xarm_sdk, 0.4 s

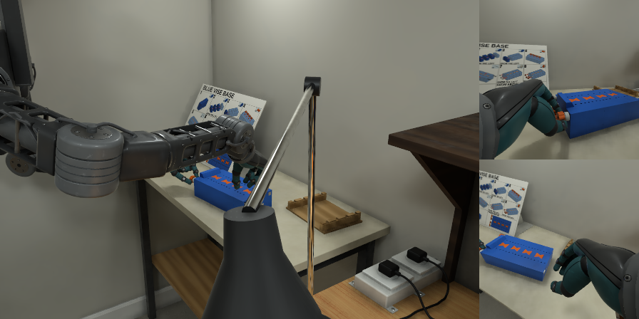R 609 -184 144, -14 35 -93, 93 36 0, 20, tips 15 29 124, 24 64 125, 6 64 125, -10 40 66. L 534 108 54, 53 -46 -71, -84 -37 -39, 7, tips 15 -32 124, 15 -61 125, 7 -45 63, -10 -43 55. Base. Camera 271 -1178 595, 29 89 -34, 95 -31 0
right.set_servo_cartesian([609.4, -184.0, 144.3, -179.9, -22.2, 111.2])
right.set_gripper_position(181)
right.move_thumb(15.0, 28.9, 124.0)
right.move_index(23.7, 64.4, 124.9)
right.move_middle(6.4, 64.3, 124.8)
right.move_ring(-10.2, 40.3, 65.8)
left.set_servo_cartesian([533.6, 107.8, 53.6, -151.3, -35.8, -83.7])
left.set_gripper_position(58)
left.move_thumb(15.5, -31.6, 124.1)
left.move_index(15.4, -61.4, 125.2)
left.move_middle(6.9, -45.0, 62.5)
left.move_ring(-9.8, -42.7, 55.4)
base.move(0.0, 0.0, 0.0)

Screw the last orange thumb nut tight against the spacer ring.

right.set_servo_cartesian([609.3, -184.1, 144.3, -179.9, -22.1, 111.2])
right.set_gripper_position(183)
right.move_thumb(15.1, 28.9, 124.0)
right.move_middle(6.4, 64.5, 124.9)
right.move_ring(-10.2, 40.2, 65.9)
left.set_servo_cartesian([533.2, 107.4, 53.2, -142.6, -32.9, -88.6])
left.set_gripper_position(0)
left.move_thumb(17.1, -50.3, 117.9)
left.move_index(18.3, -42.4, 118.2)
left.move_ring(-9.8, -42.8, 55.3)
base.move(0.1, 0.1, 0.0)
